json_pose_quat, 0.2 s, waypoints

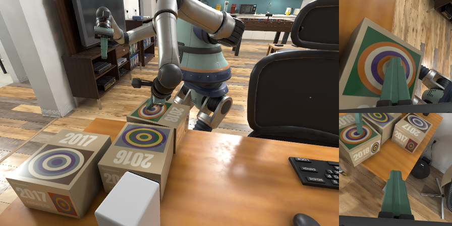R 491 -69 999, 32 69 -65, 95 -28 17, 0. L 427 207 855, -3 -66 -75, -40 -68 62, 0. Camera 710 755 1203, -49 -70 -52, -83 56 2
{"right": {"position": [0.491, -0.069, 0.999], "rotation": [0.187, -0.705, -0.572, -0.376], "gripper": 0.000}, "left": {"position": [0.427, 0.207, 0.855], "rotation": [0.349, 0.915, -0.195, 0.059], "gripper": 0.000}}

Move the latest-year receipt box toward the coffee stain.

{"right": {"rotation": [0.187, -0.705, -0.572, -0.375]}, "left": {"position": [0.428, 0.205, 0.849], "rotation": [0.347, 0.915, -0.195, 0.059], "gripper": 0.001}}
